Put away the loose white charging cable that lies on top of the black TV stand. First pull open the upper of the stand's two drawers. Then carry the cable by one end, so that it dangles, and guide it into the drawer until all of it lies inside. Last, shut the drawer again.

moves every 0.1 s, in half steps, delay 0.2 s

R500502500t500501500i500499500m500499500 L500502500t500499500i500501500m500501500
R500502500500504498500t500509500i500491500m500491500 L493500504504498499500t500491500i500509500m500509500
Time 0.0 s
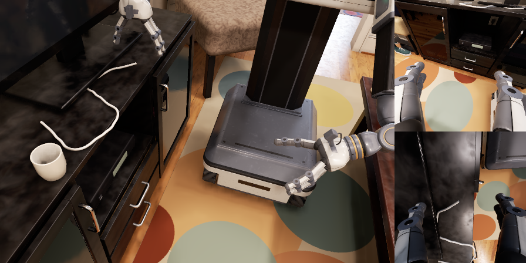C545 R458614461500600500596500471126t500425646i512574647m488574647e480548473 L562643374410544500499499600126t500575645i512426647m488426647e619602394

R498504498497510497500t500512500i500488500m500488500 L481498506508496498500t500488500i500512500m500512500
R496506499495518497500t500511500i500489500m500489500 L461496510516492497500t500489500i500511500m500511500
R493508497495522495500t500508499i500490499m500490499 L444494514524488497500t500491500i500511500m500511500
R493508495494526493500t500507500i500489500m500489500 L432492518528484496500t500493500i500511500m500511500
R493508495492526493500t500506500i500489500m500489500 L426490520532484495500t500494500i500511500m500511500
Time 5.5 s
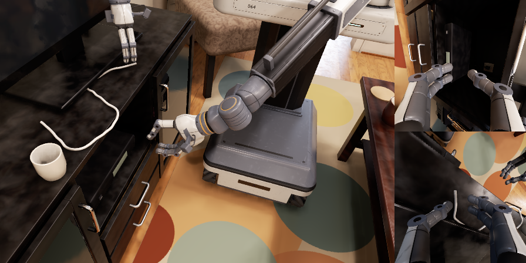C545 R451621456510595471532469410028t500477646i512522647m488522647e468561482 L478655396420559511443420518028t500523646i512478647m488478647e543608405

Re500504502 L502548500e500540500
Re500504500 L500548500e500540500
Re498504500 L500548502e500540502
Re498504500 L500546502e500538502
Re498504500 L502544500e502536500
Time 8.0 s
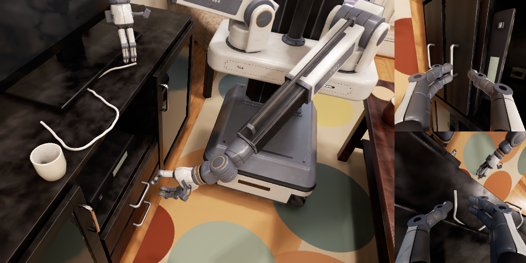C545 R451621456510595471532469410028t500477646i512522647m488522647e467572481 L478707396420559511443420518028t500523646i512478647m488478647e543662405

Re498500500 L500524500e500516500
Re498500500 L500524502e500516502
R500502500 L502522500
Re496496499 L502518500e500510500
L500514500
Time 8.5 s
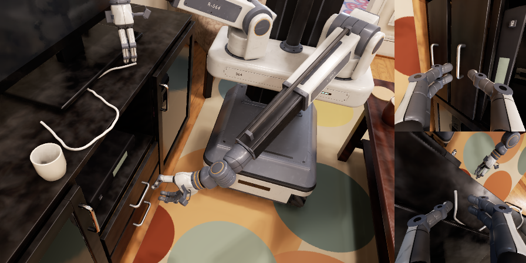C545 R451621456510595471532469410028t500477646i512522647m488522647e467574481 L478714396420559511443420518028t500523646i512478647m488478647e543668405

L500512500
Re498496500 L500508500e500500502
hold
hold
hold
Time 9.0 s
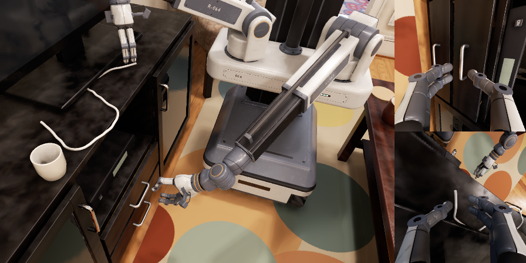C545 R451621456510595471532469410028t500477646i512522647m488522647e467574481 L478716396420559511443420518028t500523646i512478647m488478647e543671405

hold
L489512504t500497500i500503500m500503500
L473522508t500495499i500503499m500503499
L461532510t500497500i500503500m500503500
L457534511t500495499i500504499m500504499
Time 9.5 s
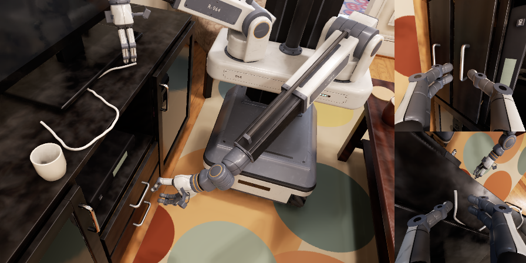C545 R451621456510595471532469410028t500477646i512522647m488522647e467574481 L475718397420559511443420518024t500521646i512480647m488480647e541672406

L459532511t500501500i500501500m500501500
L463526510t500501500
L471522506
L476518503t500496500i500503500m500503500
L482512504i500504500m500504500
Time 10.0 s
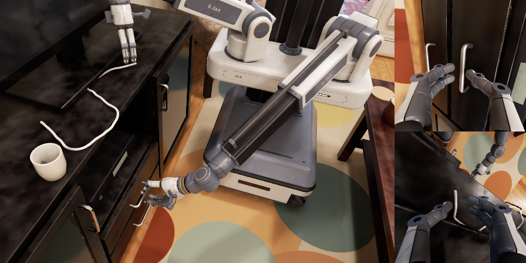C545 R451621456510595471532469410028t500477646i512522647m488522647e467574481 L465725399420559511443420518021t500520645i512482646m488482646e531679407

L488508502
L490506502t500499500i500500501m500500501
L490506502t500496498i500503499m500503499
Lt500499500i500502500m500502500
L498502502t500497500i500504499m500504499
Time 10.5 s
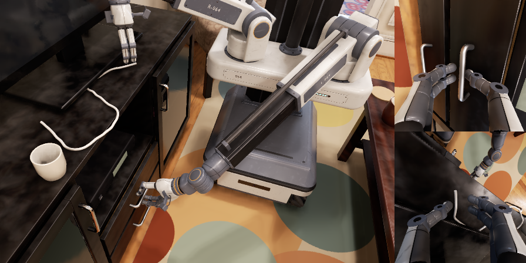C545 R451621456510595471532469410028t500477646i512522647m488522647e467574481 L462727400420559511443420518012t500514644i512485647m488485647e528681407

Lt500494498i500506498m500506498
Lt500489496i500509497m500509497
Lt500489495i500509496m500509496
Lt500491496i500507497m500507497
Lt500492497i500505499m500505499
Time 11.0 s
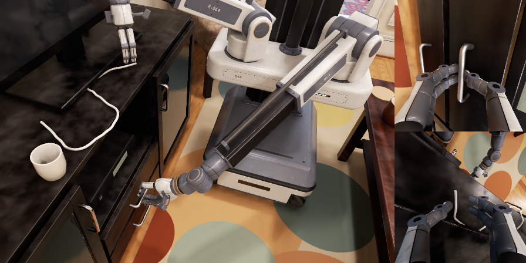C545 R451621456510595471532469410028t500477646i512522647m488522647e467574481 L461727400420559511443420518000t500506642i512494643m488494643e528681407

hold
hold
Lt500492497i500504499m500504499
Li500505498m500505498
Lt500491496
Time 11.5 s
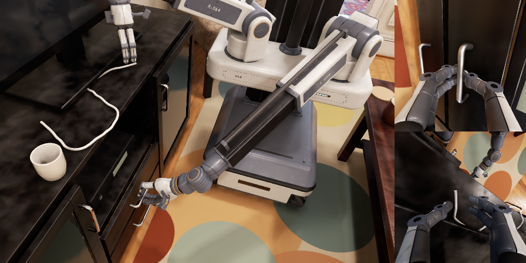C545 R451621456510595471532469410028t500477646i512522647m488522647e467574481 L461727400420559511443420518000t500505643i512496644m488496644e528681407

hold
hold
L517504494
L532504489
L552504483
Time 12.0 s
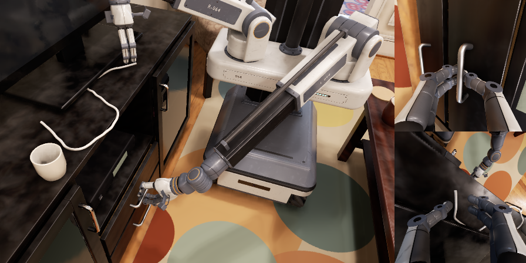C545 R451621456510595471532469410028t500477646i512522647m488522647e467574481 L462727400420559511443420518000t500505643i512497643m488497643e528681407

L563504480
L580504475
L592502470
L600502469
L603502466
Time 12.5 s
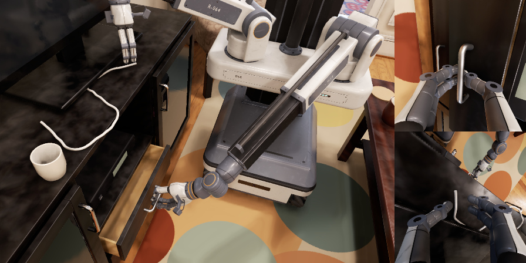C545 R451621456510595471532469410028t500477646i512522647m488522647e467574481 L478727395420559511443420518000t500505643i512497643m488497643e543681404

L605504465
L605502465
L606502467
L606502467
L600502469
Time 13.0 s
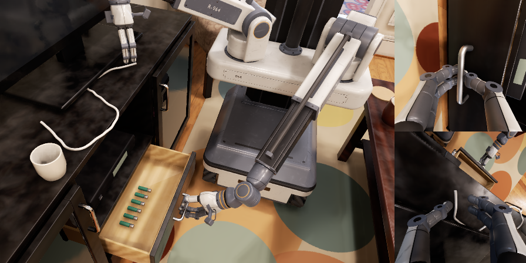C545 R451621456510595471532469410028t500477646i512522647m488522647e467574481 L503727387420559511443419518000t500505643i512497643m488497643e565680398

L592502470
L578502473t500491496
L565502478
L548502484t500497498i500500499m500500499
L534502489t500507501i500492502m500492502
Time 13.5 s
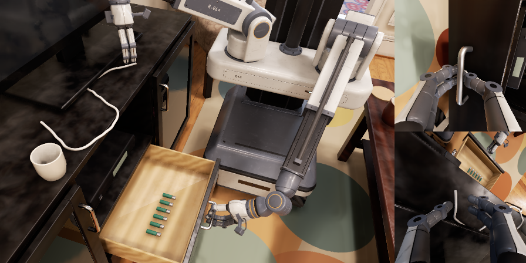C545 R451621456510595471532469410028t500477646i512522647m488522647e467574481 L524727380420559511443419518000t500504643i512497643m488497643e583680393

L519502494t500514502i500486503m500486503
Lt500514503i500487503m500487503
Lt500511502
Lt500505501
Rt500504500i500495500m500495500 Lt500505501
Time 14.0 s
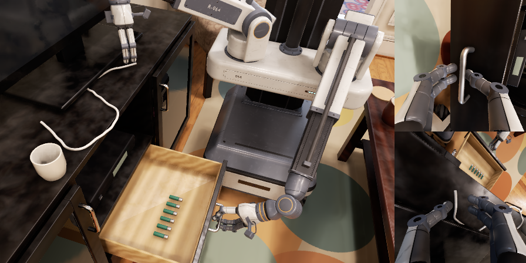C545 R451621456510595471532469410028t500477646i512522647m488522647e467574481 L529727379420559511443420518016t500517645i512483646m488483646e587679392

R500506502t500505500 Lt500505501
R500512502t500501500i500499500m500499500
R501514504t500507498i500495498m500495498 Lt500506502
R503514503t500501500i500499500m500499500
R502512502t500506499i500495499m500495499 Lt500506502
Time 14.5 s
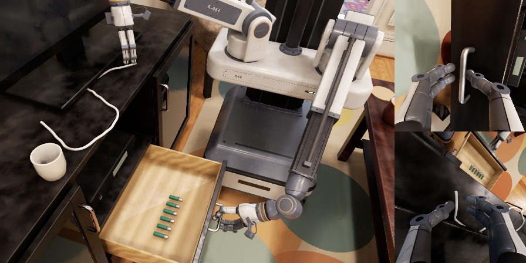C545 R451623456510595471532469410021t500481645i512518647m488518647e467575481 L529727379420559511443420518017t500517644i512483647m488483647e587679391

R500514500t500508497i500493498m500493498 Lt500506502
R500514500t500499500i500500501m500500501 Lt500506502
R502514502i500502501m500502501
R502512502t500495502
R500512500i500502500m500502500 Lt500506501
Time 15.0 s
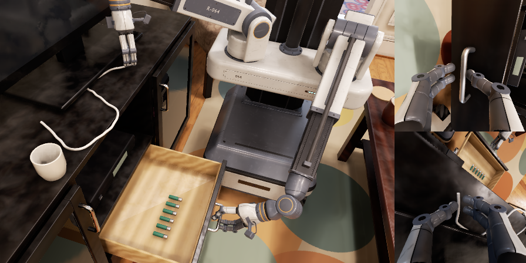C545 R451626457510595471532469410013t500485644i512514646m488514646e467578482 L529727379420559511443420518019t500519645i512483647m488483647e587679391

R500512500t500499501
R500514500
R500500500 L500502500
hold
R502500500t500498501
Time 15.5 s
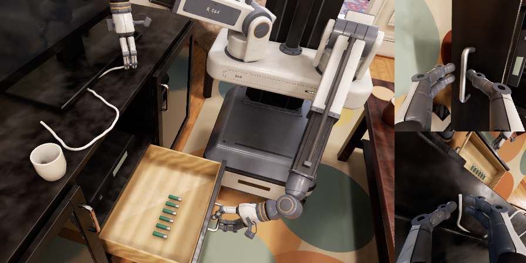C545 R451627457510595471532470410015t500484645i512516646m488516646e467579482 L529727379420559511443420518021t500521645i512483647m488483647e587680391

Lt500503501
Lt500502501
hold
Rt500505500i500495500m500495500
Lt500501501
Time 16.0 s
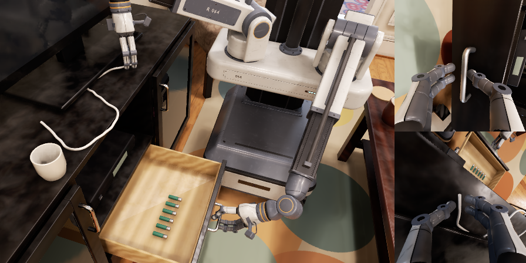C545 R451627457510595471532469410016t500483645i512516646m488516646e467579482 L529727379420559511443420518021t500521646i512483647m488483647e587680391

Rt500505500
Rt500505500i500495500m500495500
Rt500505500i500495500m500495500 Lt500501501
Rt500505500i500495500m500495500
Rt500506500i500494500m500495500
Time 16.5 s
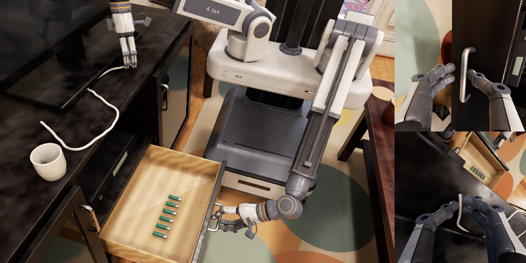C545 R451627457510595471532469410004t500489646i512511647m488510647e467579482 L529727379420559511443420518020t500520646i512483647m488483647e587680391

Rt500502499i500493499m500494499 Lt500501500
Ri500492499m500493499
Ri500491498m500492498
Rm500492499
Rt500512495i500492496m500492496 Lt500501500
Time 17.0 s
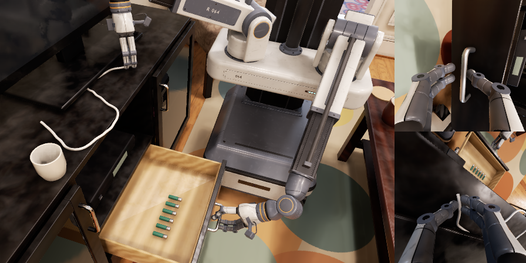C545 R451627457510595471532469410003t500487647i512507648m488507648e467579482 L529727379420559511443420518020t500520646i512483647m488483647e587680391

Rt500523489i500484492m500484492 Lt500501500
Rt500532481i500477486m500477486 Lt500499500
Rt500533481i500476486 Lt500499500
Rt500532481
hold
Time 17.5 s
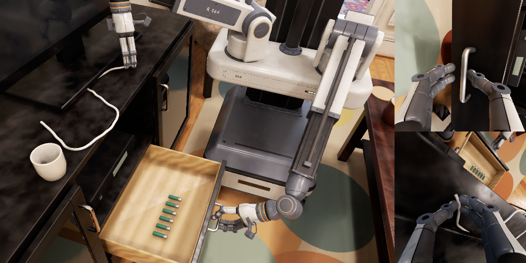C545 R451627457510595471532469410000t500488646i512505647m488506647e467579482 L529727379420559511443420518019t500519646i512483647m488483647e587680391

hold
R506500489500504500500
R511500475500510500500
R516498458500516500500
R521496446498522500500
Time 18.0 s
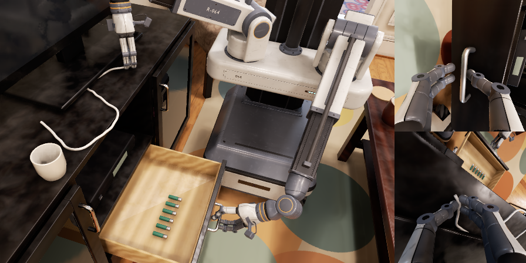C545 R451627454509595471529469409000t500489646i512505647m488506647e468579480 L529727379420559511443420518019t500519646i512483647m488483647e587680391

R525494433498528500500
R528494429500530500500
R531494426500530500500
R536492429498528500500
R547492441498522498500
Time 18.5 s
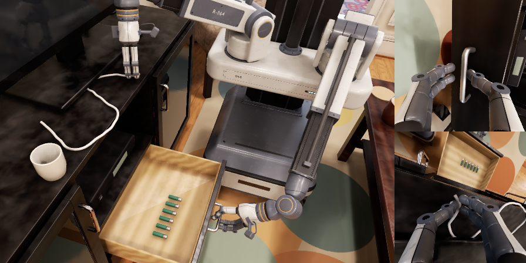C545 R458625436501595470505469405000t500489646i512505647m488505647e476578468 L529727379420559511443420518019t500519646i512483647m488483647e586680391

R555492451500518498500
R565490462500512498500
R573488466500510498500
R578490471502508498500
R576488472502508498500
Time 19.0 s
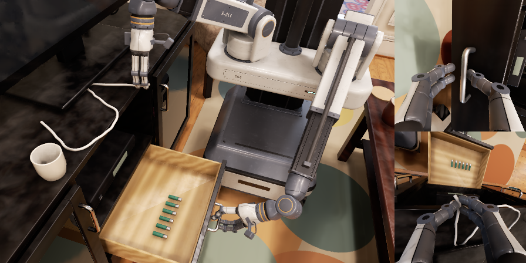C545 R469623425496595470491470405000t500489646i512505647m488506647e488576459 L529728379420559511443420518019t500519646i512483647m488483647e587680391

R569480471500508498500
R553470470
R538448469498502498500
R524426468496498499500 L500500500
R515408466494494499500
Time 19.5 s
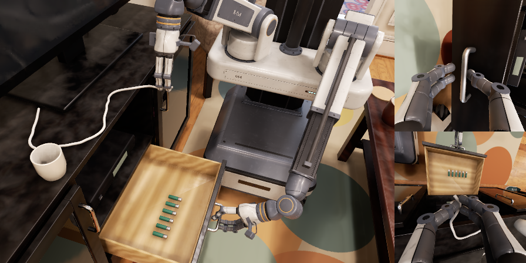C545 R483616417496595470486470406000t500490646i512505647m488505647e501571453 L529728379420559511443420518019t500519646i512483647m488483647e587680391

R511400465492492500500
R511394463492492500500
R512394463492492500500 L500502502
R516394460494490501500
R522396459494492501500
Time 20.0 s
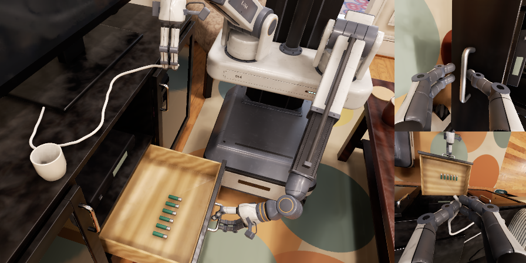C545 R487587407498593464493464407000t500490646i512505647m488505647e500550446 L529727379420559511443420518019t500519646i512483647m488483647e587679391

R532402456494492501500
R545410454494494499500
R561422450494496499500
R573432448496496501500
R585444447
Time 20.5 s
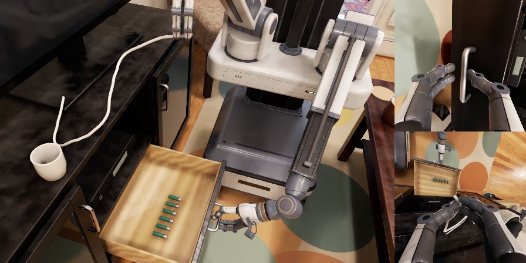C545 R496566396499592460497460408000t500490646i512505647m488505647e506529436 L529727379420559511443420518019t500519646i512483647m488483647e587680392

R591456446
R595470445
R591488446
R570532452502500500500i500477487
R543576460504500499500
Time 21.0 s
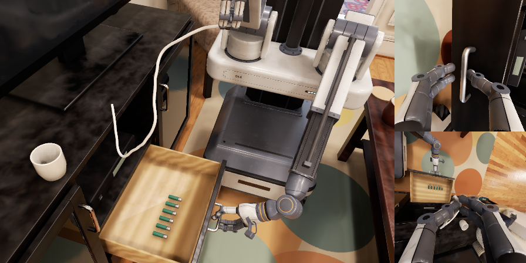C545 R518555382499591460499460409000t500490646i512505647m488505647e524519423 L529727379420559511443420518019t500519646i512483647m488483647e587680392

R511604475506500499500
R491610488506500499500
R478608492
R474604493502500500500
R472594496
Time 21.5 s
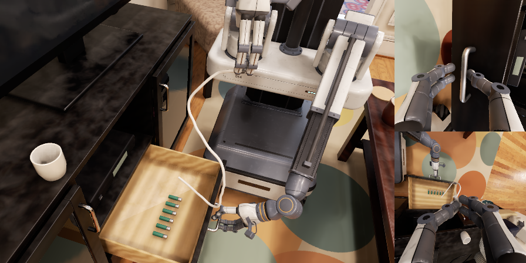C545 R521579375500593464498464407000t500490646i512505647m488505647e527539417 L529727379420559511443420518019t500519646i512483647m488483647e587680392

R473586498502500500500
R471582498
R467580499
R467572499
R471562500
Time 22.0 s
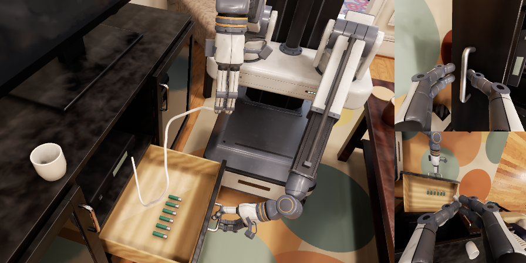C545 R513604374500594465498465406000t500490646i512505647m488504646e521558416 L529727379420559511443420518019t500519646i512483647m488483647e587680392

R478546501
R486532501
R492516500
R498506500498500502500
hold
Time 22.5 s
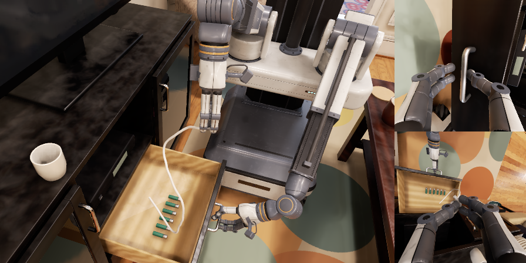C545 R508612373500594465498465406000t500490646i512505647m488504646e516567417 L529727379420559511443420518019t500519646i512483647m488483647e587680392

hold
hold
hold
hold
hold
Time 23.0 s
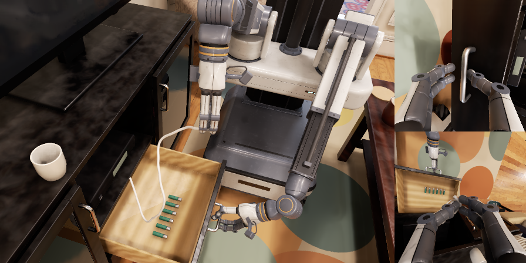C545 R509612374499593464499464407000t500490646i512505647m488504646e517567417 L529727379420559511443420518019t500519646i512483647m488483647e587680392

hold
hold
hold
hold
hold
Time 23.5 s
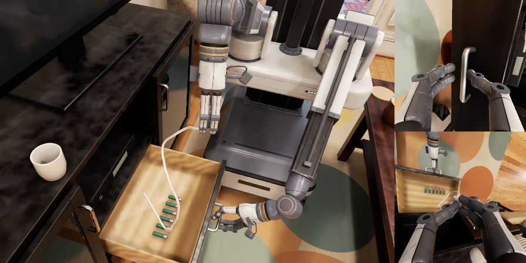C545 R509612374499593464499464407000t500490646i512505647m488504646e517567417 L529727379420559511443420518019t500519646i512483647m488483647e587680392

hold
hold
hold
hold
hold
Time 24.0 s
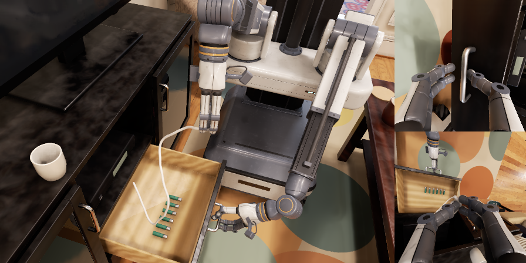C545 R509612374499593464499464407000t500490646i512505647m488504646e517567417 L529727379420559511443420518019t500519646i512483647m488483647e587680392

hold
hold
hold
hold
hold
